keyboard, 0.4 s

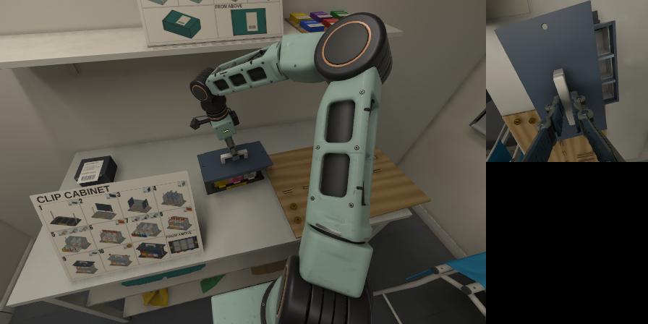R -33 536 541, 22 97 8, -32 -1 95, 15. Base. Head -12 47. Camera 741, 0 73 68, 100 0 0

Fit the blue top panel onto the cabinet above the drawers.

> a8 f5 w26 x15
